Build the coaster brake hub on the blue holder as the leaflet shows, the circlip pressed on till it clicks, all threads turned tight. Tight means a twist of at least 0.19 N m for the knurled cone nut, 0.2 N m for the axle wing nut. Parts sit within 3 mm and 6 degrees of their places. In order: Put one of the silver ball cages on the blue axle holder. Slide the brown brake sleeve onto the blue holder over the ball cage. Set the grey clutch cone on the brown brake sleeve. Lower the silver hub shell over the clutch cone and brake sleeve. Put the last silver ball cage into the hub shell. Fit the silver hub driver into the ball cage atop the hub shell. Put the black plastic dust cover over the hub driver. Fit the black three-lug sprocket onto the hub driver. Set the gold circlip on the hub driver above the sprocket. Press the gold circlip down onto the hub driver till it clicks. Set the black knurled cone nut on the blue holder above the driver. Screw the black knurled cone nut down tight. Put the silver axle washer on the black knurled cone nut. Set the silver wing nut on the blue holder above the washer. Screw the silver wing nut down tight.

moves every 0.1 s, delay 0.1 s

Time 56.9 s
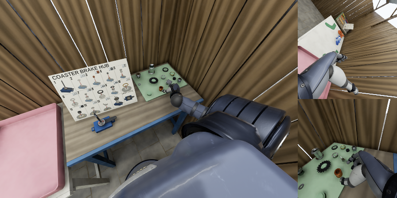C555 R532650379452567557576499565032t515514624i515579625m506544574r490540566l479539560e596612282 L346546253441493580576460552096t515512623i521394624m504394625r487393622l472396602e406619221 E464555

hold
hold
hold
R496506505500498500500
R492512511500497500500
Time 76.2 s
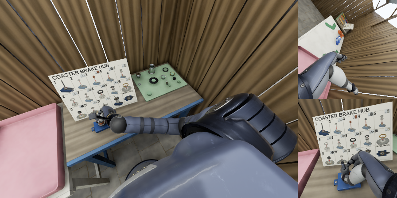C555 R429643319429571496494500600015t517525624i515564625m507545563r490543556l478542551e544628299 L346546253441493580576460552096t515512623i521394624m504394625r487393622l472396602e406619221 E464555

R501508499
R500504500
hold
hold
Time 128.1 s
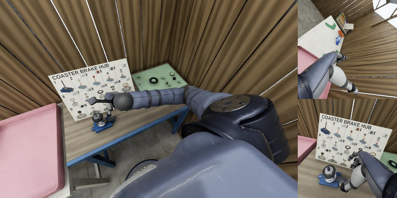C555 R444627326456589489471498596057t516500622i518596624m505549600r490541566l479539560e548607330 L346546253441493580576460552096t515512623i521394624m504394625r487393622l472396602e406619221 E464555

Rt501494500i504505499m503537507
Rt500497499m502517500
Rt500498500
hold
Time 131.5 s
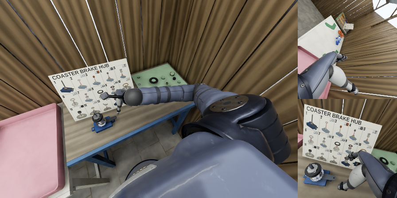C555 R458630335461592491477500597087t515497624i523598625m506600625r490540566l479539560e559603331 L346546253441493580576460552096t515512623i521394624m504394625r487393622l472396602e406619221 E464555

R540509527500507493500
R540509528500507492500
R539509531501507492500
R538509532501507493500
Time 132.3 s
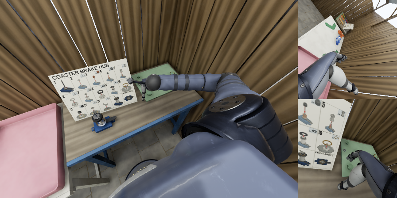C555 R492639363481598498499502600087t515496625i523598625m506598625r490540566l479539560e582588330 L346546253441493580576460552096t515512623i521394624m504394625r487393622l472396602e406619221 E464555

R527508541500507493500e503493502
R526508543500507493500e500495503
R524508544501506494500
R522508544501505494500
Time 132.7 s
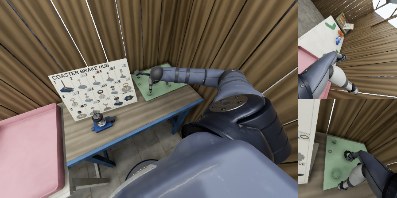C555 R505642382491600499510502600087t515496625i523598625m506598625r490540566l479539560e584583331 L346545253441493580576460552096t515512623i521394624m504394625r487393622l472396602e406619221 E464555

R520507543501505495500
R518506542501504496500
R515505536501503497500
R511504529501503497500
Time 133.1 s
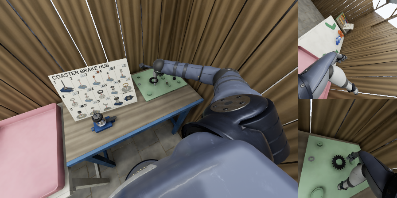C555 R514645400498600500516500599087t515496625i523598625m506598625r490540566l479539560e580584333 L346545253441493580576460552096t515512623i521394624m504394625r487393622l472396602e406619221 E464555

R507503521
R504502513501501499500
R502501506
hold
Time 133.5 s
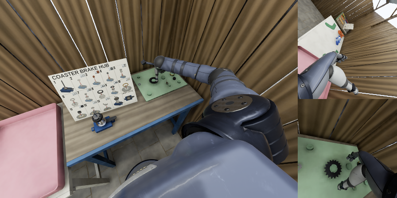C555 R517647409500600500519499598087t515496625i523598625m506598625r490540566l479539560e577585335 L346545253441493580576460552096t515512623i521394624m504394625r487393622l472396602e406619221 E464555

R500499500
hold
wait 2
R495507501
R490514502
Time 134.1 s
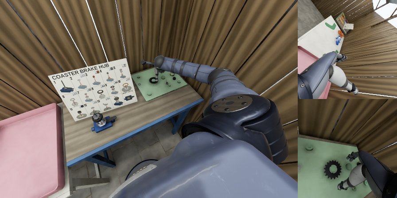C555 R517647409500600501519499598087t515496625i523598625m506598625r490540566l479539560e576585335 L346545253441493580576460552096t515512623i521394624m504394625r487393622l472396602e406619221 E464555

R487519502
R487520503e484508502
R490518502
R493515502
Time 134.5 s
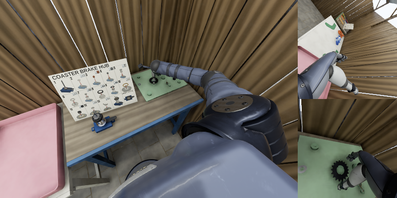C555 R512656410500600501519499598087t515496625i523598625m506598625r490540566l479539560e570590336 L346546253441493580576460552096t515512623i521394624m504394625r487393622l472396602e406619221 E464555

R496513500
R498509500
hold
R500501500
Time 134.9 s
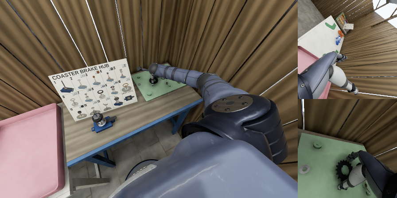C555 R510661410500600501519499598087t515496625i523598625m506598625r490540566l479539560e567592336 L346546253441493580576460552096t515512623i521394624m504394625r487393622l472396602e406619221 E464555

Rt500502499i500495500m500495500
Rt500503499
Ri500495500m500495500
Rt500505500i500495500m500495500
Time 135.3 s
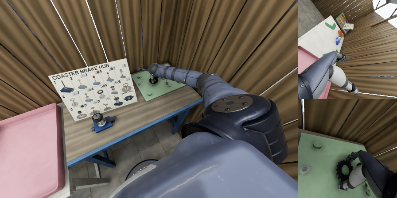C555 R510661411500600501519499598080t515499624i523593625m506593625r490540566l479539560e566592336 L346546253441493580576460552096t515512623i521394624m504394625r487393622l472396602e406619221 E464555

Rt500506500i500495500m500495500
Rt500506500i500495500m500495500
Rt500506500i500495500m500495500
Rt500502500i500499500m500499500
Rt500507500i500498500m500498500r500500499l500500499
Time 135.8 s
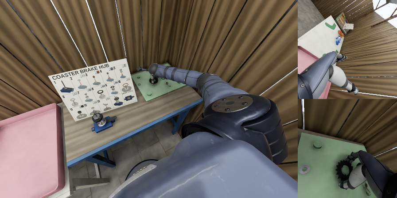C555 R510661410500600501519499598069t515503624i523588625m506588625r490540566l479539560e566592336 L346546253441493580576460552096t515512623i521394624m504394625r487393622l472396602e406619221 E464555

Rt500511501i500496501m500497500r500500497l500500497
Rm500496500l501500497
Rt501510500i500494500m500495499r500500497
Rr500500497l501501497
hold
Rm500495500r500500497l500500498
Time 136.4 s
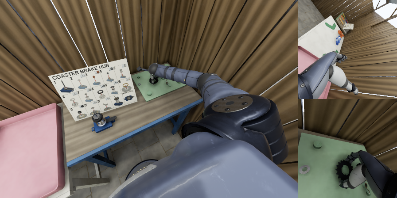C555 R510661411500600501519499598068t515505624i524587625m506588625r490540561l479539555e566592336 L346546253441493580576460552096t515512623i521394624m504394625r487393622l472396602e406619221 E464555

R500498499t500512500i499494500r500501497l500500498
R500488499t501515500i499493500m500493500l500500498
R500478497500499500500r500501498l500501498
R498476482500497500500r500501498
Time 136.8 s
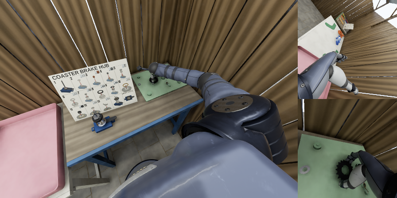C555 R510657410500600501519499598067t515505624i524587625m506587625r490541558l479540553e567592336 L346546253441493580576460552096t515512623i521394624m504394625r487393622l472396602e406619221 E464555

R497480464500496500500l500501499
R496486452500494500500
R495490447499492500500r499501499l500501499
R491492446499490500500e519491494
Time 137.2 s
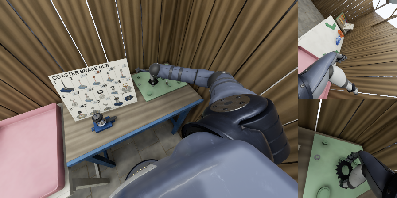C555 R508649394500600502511498599067t515505624i524587625m506587625r490542556l478541552e576588334 L346546253441493580576460552096t515512623i521394624m504394625r487393622l472396602e406619221 E464555

R487491447499489500500
R483491448499487500500
R480490449499485500500
R478489450499484500500
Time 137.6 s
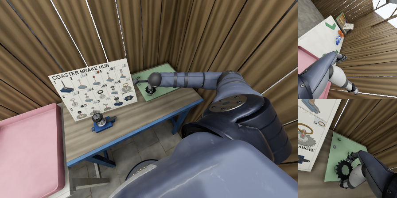C555 R502645371500600501493499600067t515505624i524587625m506587625r489542556l478542551e583585331 L346546253441493580576460552096t515512623i521394624m504394625r487393622l472396602e406619221 E464555

R476489451500484500500
R473489453500483500500e489507503
R470489456499482500500e483509505
R465488462499482500500e477512506
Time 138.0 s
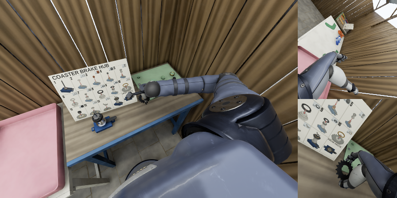C555 R491640350500600502468498595067t515505624i524587625m506587625r489542556l478542551e581588331 L346546253441493580576460552096t515512623i521394624m504394625r487393622l472396602e406619221 E464555

R461487468499481500500e470513507
R457486475500481500500e465511509
R454487480500481500500
R452487484500481500500
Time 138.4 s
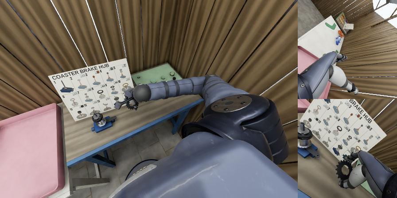C555 R473634337500600501442499582067t515505624i524587625m506587625r489542556l478542551e568593334 L346546253441493580576460552096t515512623i521394624m504394625r487393622l472396602e406619221 E464555

R451487486499481500500
R450486487499482501500
R449486488500484501500e454497506
R449488486500487501500t499514500m501493499r500501500e452496504
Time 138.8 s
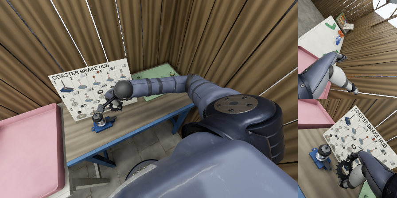C555 R451629331500600500422500562067t515505624i524587625m506587625r489542556l478542551e549595338 L346546253441493580576460552096t515512623i521394624m504394625r487393622l472396602e406619221 E464555

R453491484500490501500
R463497479
R474502477500498500500
R484503481
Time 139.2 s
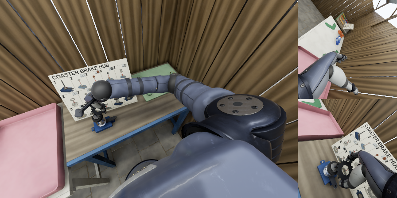C555 R432626323500600500415500552067t514505624i524587625m507587625r490543556l478542551e530595338 L346545253441493580576460552096t515512623i521394624m504394625r487393622l472396602e406618221 E464555

R490502488t501515500
R495501494500501501500
hold
hold
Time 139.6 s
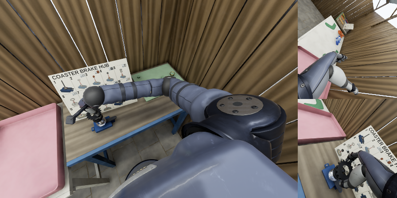C555 R428627319500600500415499552067t514505625i524587625m507587625r490543556l478542551e523596335 L346545253441493580576460552096t515512623i521394624m504394625r487393622l472396602e406619222 E464555

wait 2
R501500500t502515499
R501502500
R500505500
R500509500500499500500
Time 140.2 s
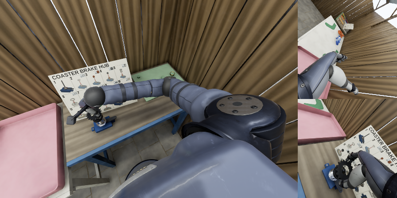C555 R428628319499600500415499553067t515505624i524587625m507587625r490543556l478542551e523597335 L346545253441493580576460552096t515512623i521394624m504394625r487393622l472396602e406619222 E464555

R500512500500497500500
R501514500500496500500
R501513500500496500500
R500510500
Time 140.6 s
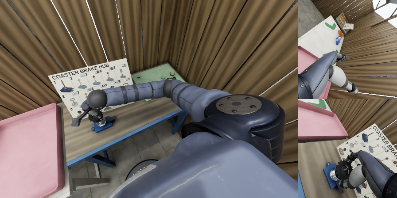C555 R428633319499600500413499549067t516505624i524587625m507587625r490543556l478542551e525598334 L346545253441493580576460552096t515512623i521394624m504394625r487393622l472396602e406619222 E464555

R500506500500501500500
R500503500500504500500
R500501500500507500500
R500500500500508500500
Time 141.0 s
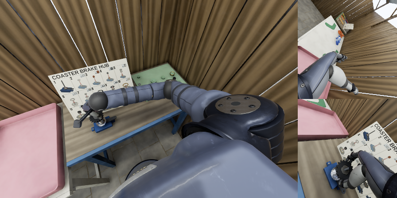C555 R428636319499600500414499551067t516505624i524587625m507587625r490543556l478542551e525600334 L346545253441493580576460552096t515512623i521394624m504394625r487393622l472396602e406619222 E464555

R500501499500500500500e501497502
R500501500500492500500
R501501501500495500500
R501501500500502500500
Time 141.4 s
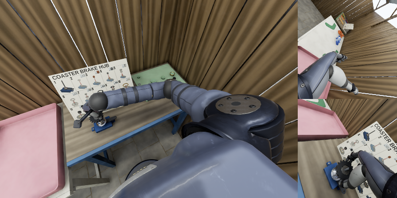C555 R428636319499600500413499550067t516505624i524587625m507587625r490543556l478542551e525599334 L346546253441493580576460552096t515512623i521394624m504394625r487393622l472396602e406619221 E464555

hold
hold
hold
hold
hold
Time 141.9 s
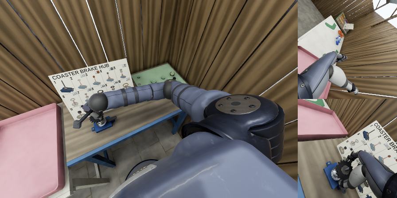C555 R428637319499600500415499552067t516505624i524587625m507587625r490543556l478542551e525600334 L346546253441493580576460552096t515512623i521394624m504394625r487393622l472396602e406619221 E464555

R500501500
R500502500
R500503500
R500502500
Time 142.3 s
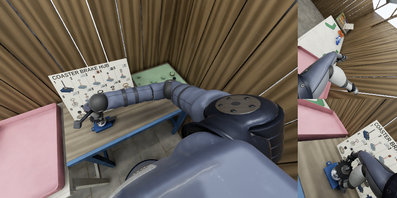C555 R428637319499600500415499552067t516505624i524587625m507587625r490543556l478542551e525600333 L346546253441493580576460552096t515512623i521394624m504394625r487393622l472396602e406619221 E464555

hold
hold
R500500500500502500500t500507500i500496500m500497500
R500500500500503500500t500501500i500499500m500499500
Rt500499500i500502500m500501500
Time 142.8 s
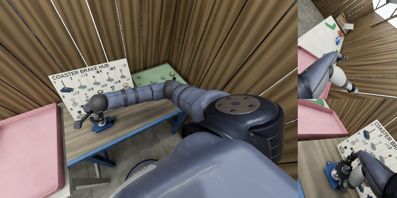C555 R428638319499600500415499553067t516505624i524587625m507587625r490543556l478542551e525600333 L346546253441493580576460552096t515512623i521394624m504394625r487393622l472396602e406619221 E464555

Rt500498500i500503500m500503500
Rt500497500i500504500m500504500
R500498500t500493500i500507500m500508500r500499502l500499501
R500492500t500494500m500506500r500500504l501497503
